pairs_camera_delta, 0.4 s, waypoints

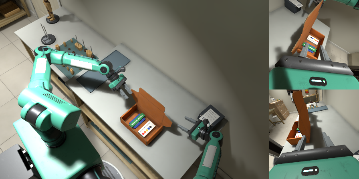R 285 193 1327, -69 -34 64, 68 -61 41, 60. L -39 31 1359, 62 76 21, -47 57 -67, 40. Base. Camera 1380, 0 -55 -83

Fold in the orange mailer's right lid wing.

R: position x=+0 y=+0 z=+0 | L: position x=+25 y=-40 z=+4 rotation rx=+1.1 ry=+21.3 rz=-0.8 | base forward=+0 left=+0 turn_left=+0.0
